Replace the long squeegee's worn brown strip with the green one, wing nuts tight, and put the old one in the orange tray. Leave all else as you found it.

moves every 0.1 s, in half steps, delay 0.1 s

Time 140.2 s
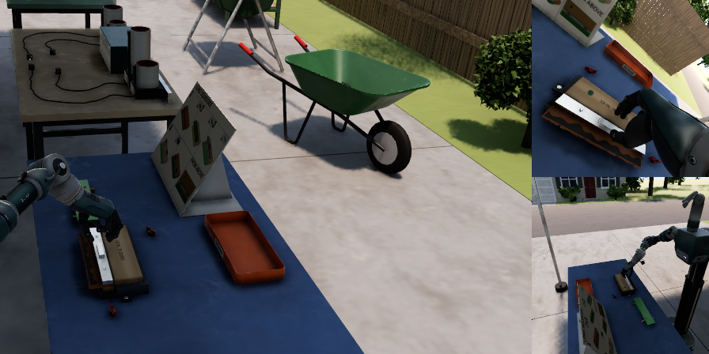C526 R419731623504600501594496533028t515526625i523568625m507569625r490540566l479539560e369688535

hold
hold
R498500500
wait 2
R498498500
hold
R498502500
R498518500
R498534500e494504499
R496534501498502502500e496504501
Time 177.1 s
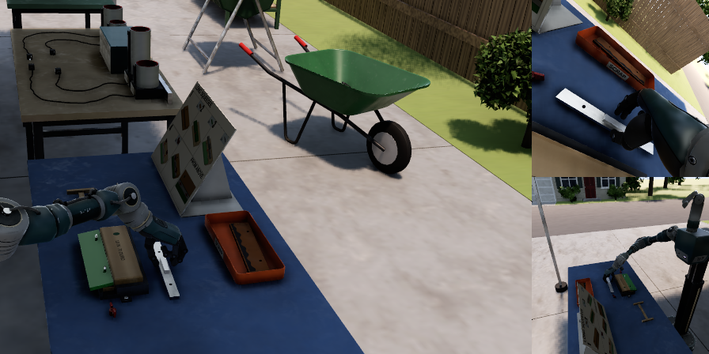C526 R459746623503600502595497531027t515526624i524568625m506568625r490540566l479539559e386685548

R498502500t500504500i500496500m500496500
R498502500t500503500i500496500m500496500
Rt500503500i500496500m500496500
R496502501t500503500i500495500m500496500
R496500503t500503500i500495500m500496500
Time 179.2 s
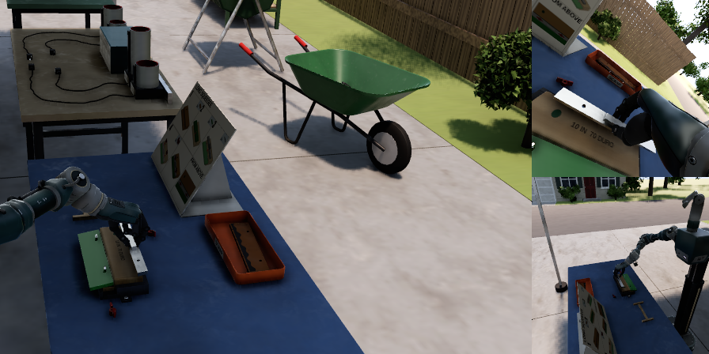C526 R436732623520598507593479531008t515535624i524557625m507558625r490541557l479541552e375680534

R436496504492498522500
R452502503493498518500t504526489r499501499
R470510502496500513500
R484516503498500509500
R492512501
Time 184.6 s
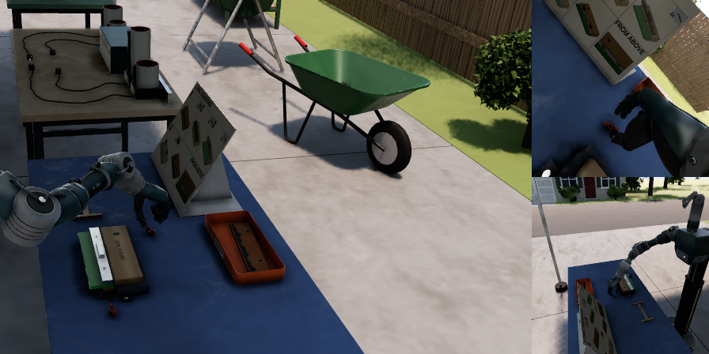C526 R444743666503600502576497565029t515525624i524569625m507569625r490540566l478539560e395690571

R498526498500492500500
R498520500
R496514501t500501501i500497500m500498501
R496510501t500504501i500495500m500496501
Rt500504500i500495500m500495500
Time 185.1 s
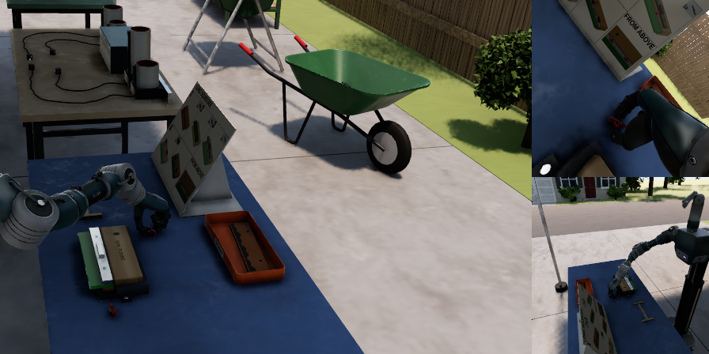C526 R444749665502600502573497568028t515525624i524567626m507568625r490540566l478539560e393692571

R498502502t500506500i500494500m500494500
Rt500506500i500494500m500494500
Ri500494500m500495500
R496500501t500505500i500494500m500494500
Rt500506500i500494500m500494500
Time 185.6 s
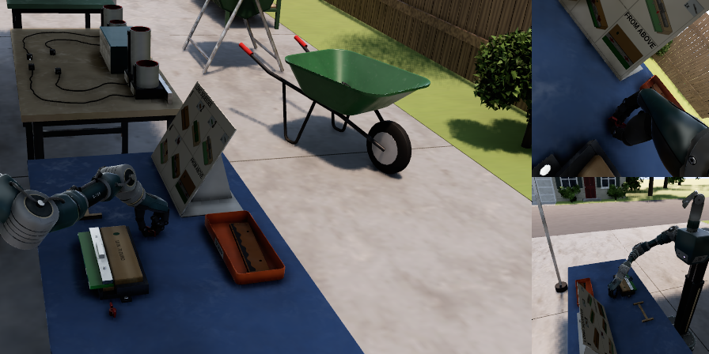C526 R444749665502600502573497568012t515532625i524559626m507559626r490540566l478539560e393692571

Rt500501499i500499499m500494499
R498502500t500506498i499497498m499498498
Rt501513496i498494498m499496497r500501498l501500498
R498498500t502520493i498491497m499494496r500500497
R498480500t502520493m500493496l501500497
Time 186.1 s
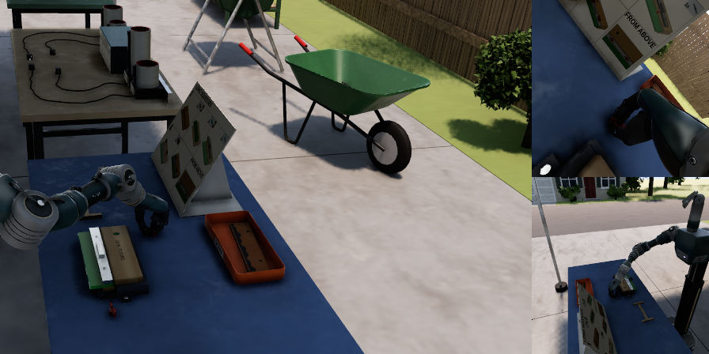C526 R444750665502600502573497568009t515534625i524557626m506557625r490541565l479539559e393692571

R498456500i498490496m500492496r500500497l501500497
R496438501t502517494m500491496r500500497
R494428499502500498500t501512496i499493497m499493497l501500498e513470485
R482430489505498493500i499493498r500500497l500500498
R467438478508498486500t502512496l500500498
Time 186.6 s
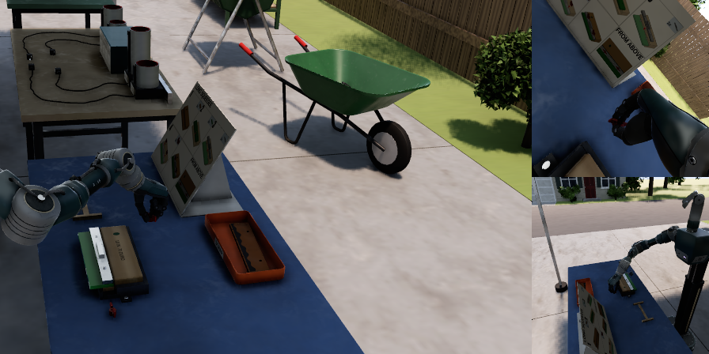C526 R444736665504600503573495568007t514535624i524556625m506557625r490540561l479539555e395688569

R445456459510498480500t502514496r500501497l500500498
R427474447512496475500t503515495i498492497m500492497l500501498
R417488438507496484500t503517494i498491496m500491496r500501498
R417496438502496498500t503518494r500501499l500501499
R426502445494496511500l500501499
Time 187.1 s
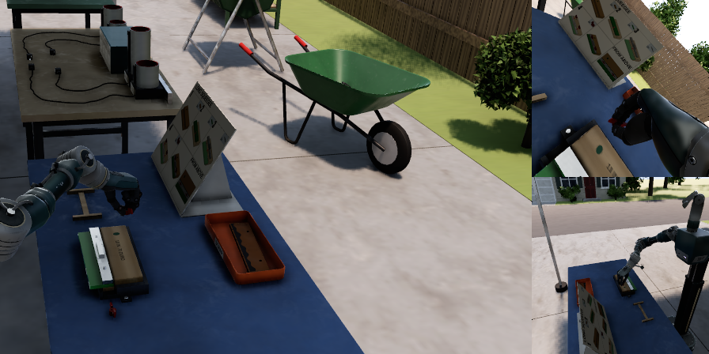C526 R428727652519598512569478569007t515535624i524555625m506557625r490541557l479540552e386686550

R438506455488496521500r499501499e488464459
R453510466486498523500
R465512474489498518500
R477518484494498511500t503515495i497493497m499492496r500501499l500501499
R487522494t502513496i498494498m499493497
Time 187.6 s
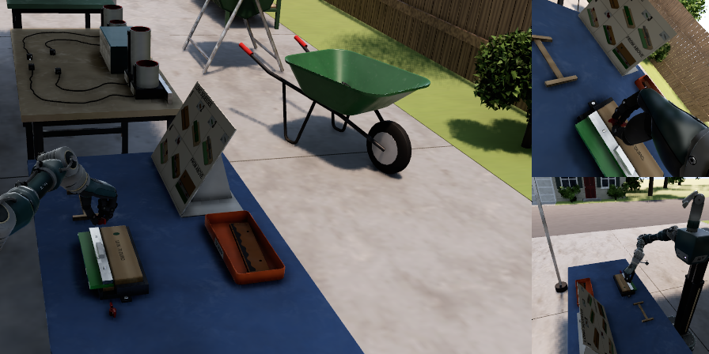C526 R414730641504600504570495572007t515535624i525555625m506557625r490542556l478541551e382680540

R494516499498500502500
Rt502513496m500494497r500501500
hold
hold
R498502502
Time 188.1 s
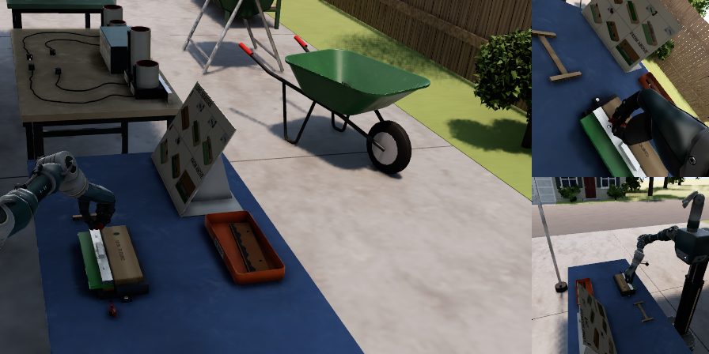C526 R413732641502600503569497572007t515534624i524556626m506557625r490543556l478542551e381680540

R500506502500504500500
R498510500
R498512500500504498500
R498512500500506498500
R498510502500506500500
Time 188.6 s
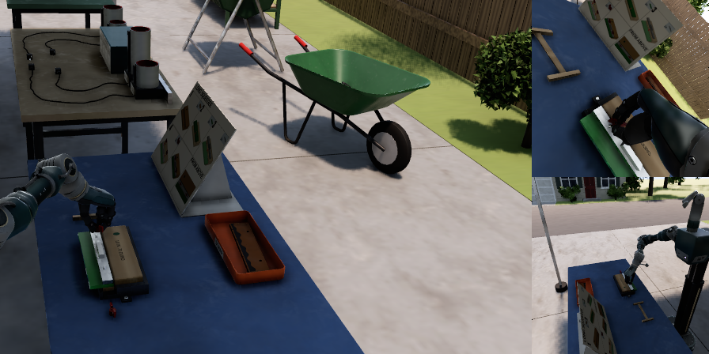C526 R414735641503600503572496570007t515534624i524556626m506557625r490543556l478542551e381681540

R498510502500504500500
R496510501500504500500
R496510501500504500500
R496508501
R498506502
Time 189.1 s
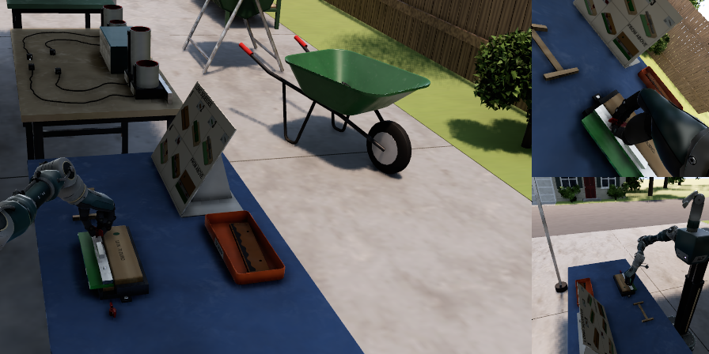C526 R414737641503600503574496567007t515534624i524556625m506557625r490543556l478542551e380684541

R498508502t503514495i498492497m500493497
R498500502t503517495i497491497m499492497
Rt503518494i497491496m499491496
hold
R496500501
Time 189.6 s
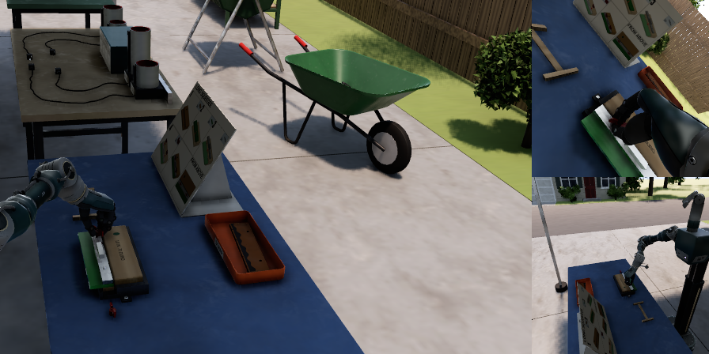C526 R414737641502600503574496567007t515535624i523556625m506557625r490543556l478542551e380684541

hold
hold
Rt503516495i499491497m500493497
R496500501t502513496i499493498m500494498
R494500501
R494502501t502515495i498491497m500493497
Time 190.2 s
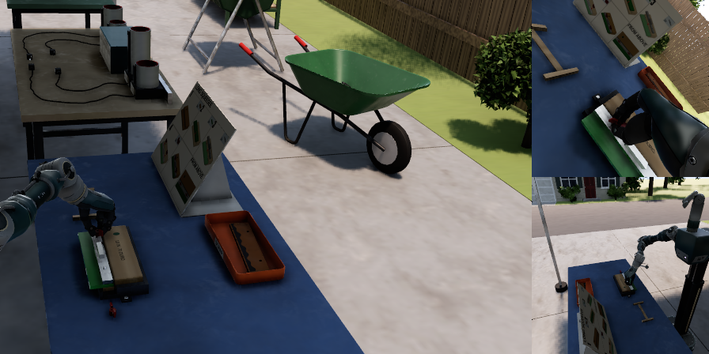C526 R414737641503600503574496567007t515535624i524556625m506557625r490543556l478542551e380684541

R496504501t502516494m500492496
R500504502t502514496i499492497m500494497
R502502502t501513496i499493497
R500502502t501514496
R496502503t502516495i498493498
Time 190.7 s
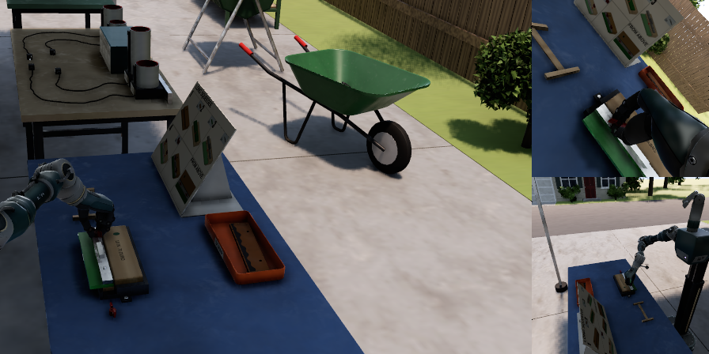C526 R413738641502600503574496567007t515534625i524555625m506556625r490543556l478542551e380684541

R494502501t502518494i498492497m500494497
Rt502519493m500493497
hold
R496504503m499493497
R498504502i497491497
R498506502
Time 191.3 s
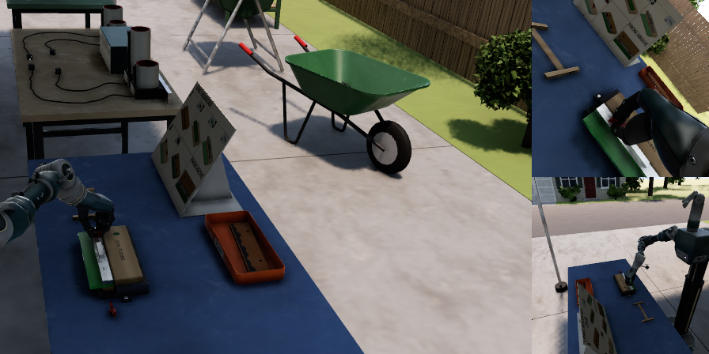C526 R413738641503600503575496567007t515534624i524555625m507556625r490543556l478542551e380684541

hold
R498506500498500500500
hold
hold
R498506500500516500500
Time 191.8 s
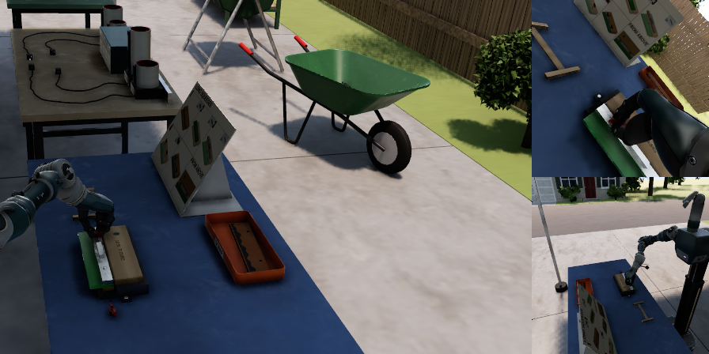C526 R413738641503600502574496567007t515534624i523555626m506556625r490543556l478542551e380684541

R498506500500532500500
R498506500500538500500
R498506500500536500500
R498500500498524500500
R498494500
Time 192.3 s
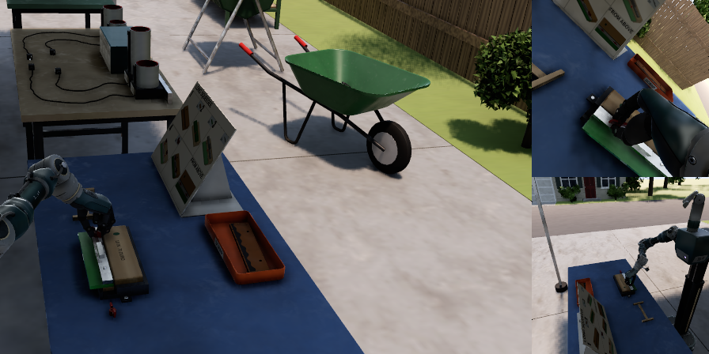C526 R413738641503600502589496545007t514534624i523555625m506557625r490543556l478542551e379690545

hold
Rt503513496i499494497m500494497
R498496500t503515495i499493497m500493497
Rt503517495
Rt502513496i499494498m500494497
Rt501504499i499498499m500498499
R498498502t500499500i500501500m500501500
Rt500499500
R498496500t500498500i500502500m500502500
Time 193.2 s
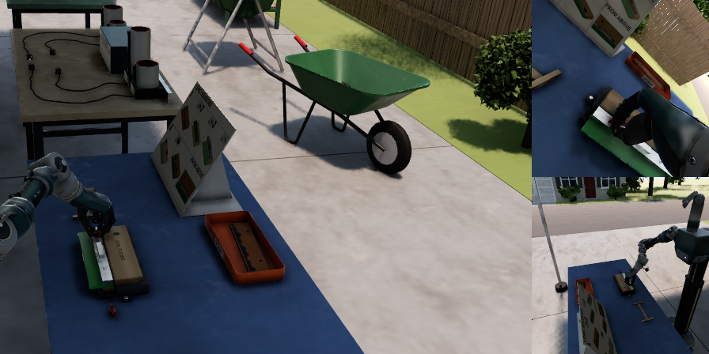C526 R413738641503600501590497544009t514533625i523556625m507558626r490543556l478542551e379691546

Rt500498500i499503500m500503500
R496496501t500495500i500508500m500506500r500499501l500499501
Rt501493500i500510500m500509500r500499502
R498494502t501495500r500498506l500499504
R498482500r500499504l501497505
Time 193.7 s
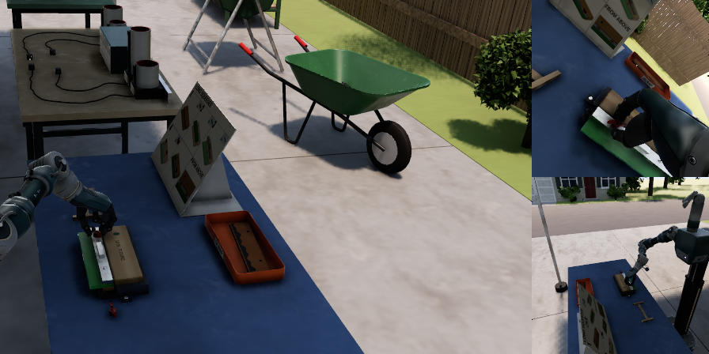C526 R413737641503600501590497543022t514527625i523564625m507564626r490542557l478541551e380691546

R499470496500500498500r500498507l501498506
R505468475501498494500r500499505l501500503
R511474451502494487500l500501503
R519484427501492484500r500500502l501500502
R522490412501490482500l500500502e453420415
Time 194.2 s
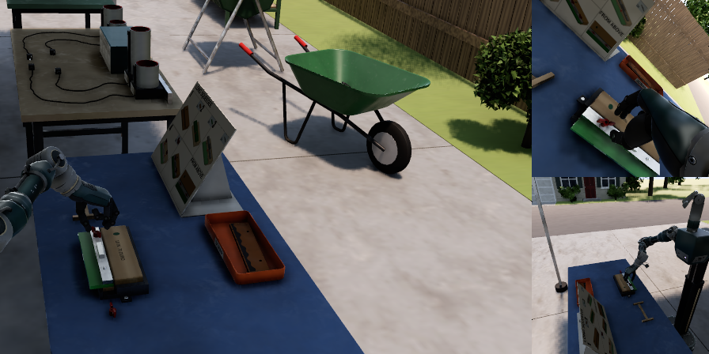C526 R415731635508600502589492545029t515525625i523568625m507569626r490540565l478540558e378685540

R527494405501490482500e447410416
R529496405501490484500e445408427
R529498405500490492500e450406442
R531500405500490498500
R533502404499490506500
